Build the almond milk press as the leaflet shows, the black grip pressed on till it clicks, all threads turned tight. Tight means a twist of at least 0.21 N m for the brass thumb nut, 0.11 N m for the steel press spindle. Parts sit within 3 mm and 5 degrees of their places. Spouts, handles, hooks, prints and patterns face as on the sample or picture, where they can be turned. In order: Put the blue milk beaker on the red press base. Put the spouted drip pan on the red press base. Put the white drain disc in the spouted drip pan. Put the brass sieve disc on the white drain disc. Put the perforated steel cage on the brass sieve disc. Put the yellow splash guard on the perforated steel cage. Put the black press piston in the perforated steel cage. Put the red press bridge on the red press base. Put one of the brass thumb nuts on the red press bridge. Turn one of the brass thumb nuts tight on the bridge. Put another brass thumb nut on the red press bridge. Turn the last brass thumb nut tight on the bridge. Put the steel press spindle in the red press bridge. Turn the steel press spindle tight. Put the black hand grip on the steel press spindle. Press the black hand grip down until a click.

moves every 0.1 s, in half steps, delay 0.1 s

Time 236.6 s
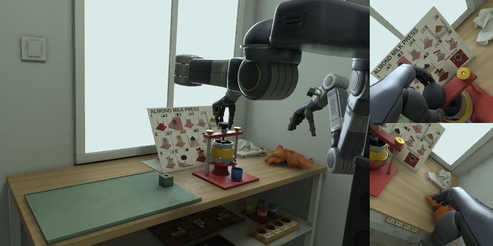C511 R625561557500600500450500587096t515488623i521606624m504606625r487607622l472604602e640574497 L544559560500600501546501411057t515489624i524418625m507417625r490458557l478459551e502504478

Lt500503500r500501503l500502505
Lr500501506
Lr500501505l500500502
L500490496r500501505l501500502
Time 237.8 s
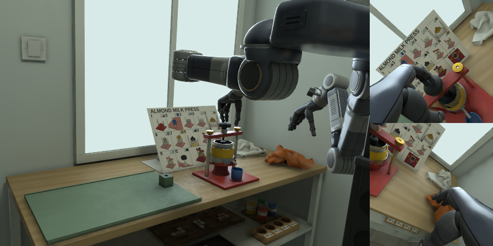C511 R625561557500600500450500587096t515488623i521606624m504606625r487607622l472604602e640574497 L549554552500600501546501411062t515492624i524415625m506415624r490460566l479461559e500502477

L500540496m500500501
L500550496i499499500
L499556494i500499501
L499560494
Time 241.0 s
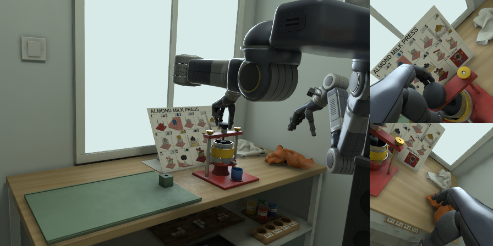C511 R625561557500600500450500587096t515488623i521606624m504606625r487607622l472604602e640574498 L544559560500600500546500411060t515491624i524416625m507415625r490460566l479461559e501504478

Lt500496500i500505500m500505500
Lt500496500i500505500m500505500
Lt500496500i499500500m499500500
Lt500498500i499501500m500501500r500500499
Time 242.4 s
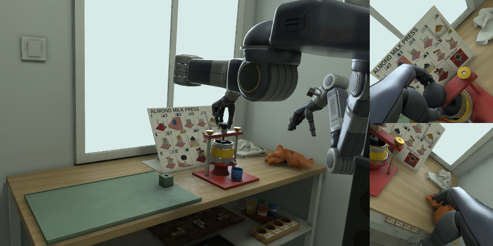C511 R625561558500600500450500587096t515488623i521606624m504606625r487607622l472604602e640574498 L544559560500600500546500411047t515484624i524422626m506422625r491460559l479460553e501504478

hold
Lt500491499i499505499m500504499
Lt500497500i500502500m500501500
Lt500501500i500499500m500499500r500500501
Lt500502500i500498500m500498500
Lt500503500i500497500m500497500
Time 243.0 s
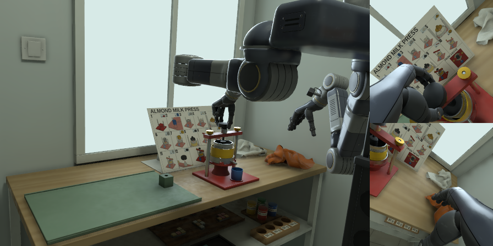C511 R625561558500600500450500587096t515488623i521606624m504606625r487607622l472604602e640574498 L544559560500600500546500411050t515485625i524420626m506420626r491459558l479459552e501504478

Lt500504500i500496500m500496500
L499498498t500509500i500491500m500492500r500500502l500501502
Li500493500r500502503l500501505
Lt500505500i500497500r499501506l500501505
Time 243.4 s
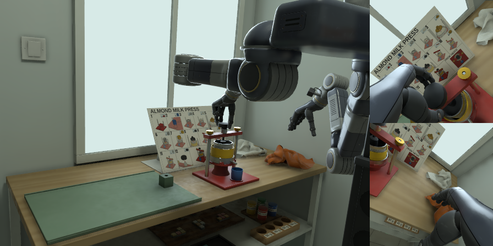C511 R625561557500600500450500587096t515488623i521606624m504606625r487607622l472604602e640574498 L544558560500600500546500411064t515492625i524412626m506414626r491459559l479460553e501504478

hold
Ll501501502
Lr500500502l500500502
Lr500499502l500500502
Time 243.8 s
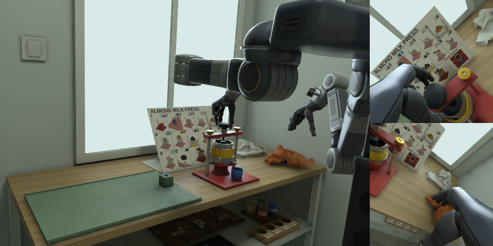C511 R625561557500600500450500587096t515488623i521606624m504606625r487607622l472604602e640574498 L544558560500600500546500411069t515495625i524411626m506411626r490460565l478461559e501504478

L498498496
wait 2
L501496497
L501486493
L500474485
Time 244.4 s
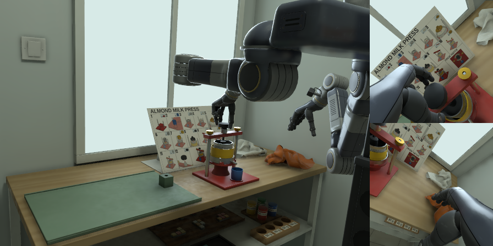C511 R625561557500600500450500587096t515488623i521606624m504606625r487607622l472604602e640574498 L544558560500600500546500411069t515495625i524411626m506411626r490460566l478461560e501504478

L498464470
L499460452
L500460430e469474474
L502462414e463468466
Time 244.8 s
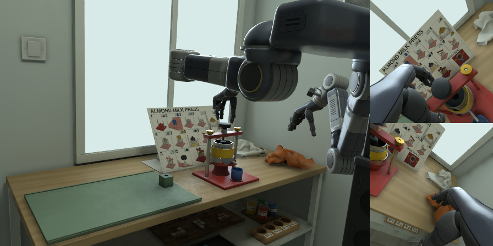C511 R625561558500600500450500587096t515488623i521606624m504606625r487607622l472604602e640574497 L544549550500600500546500411069t515495625i524411626m506411626r490460566l478461560e496499474

L499464409
L498468411
L499472424
L500480441
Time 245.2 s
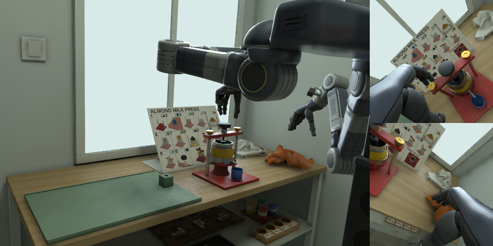C511 R625561557500600500450500587096t515488623i521606624m504606625r487607622l472604602e640574497 L544542531500600501546501411069t515495625i524411626m506411626r490460566l478461560e489495466

L501490467
L501496488
hold
hold
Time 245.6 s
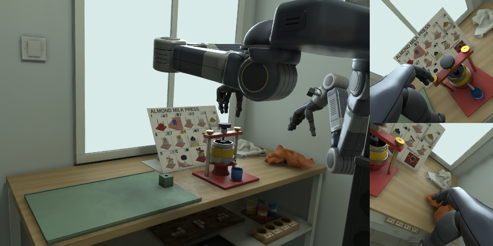C511 R625561557500600500450500587096t515488623i521606624m504606625r487607622l472604602e640574497 L544541528500600500546500411069t515495625i524411626m506411626r490460566l478461560e488494464

hold
hold
hold
hold
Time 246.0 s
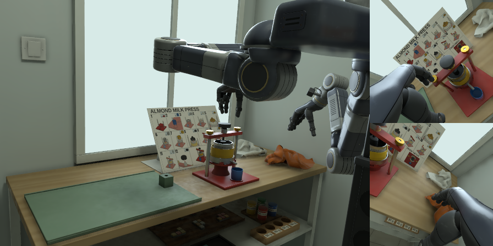C511 R625561557500600500450500587096t515488623i521606624m504606625r487607622l472604602e640574497 L544541528500600500546500411069t515495625i524411626m506411626r490460566l478461560e488494465

hold
hold
hold
hold
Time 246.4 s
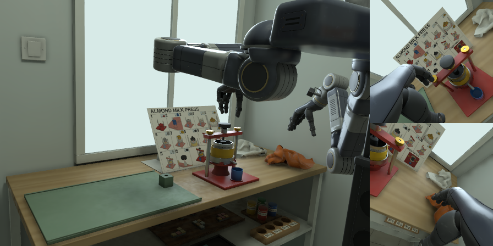C511 R625561557500600500450500587096t515488623i521606624m504606625r487607622l472604602e640574497 L544541528500600500546500411069t515495625i524411626m506411626r490460566l478461560e488494465

done
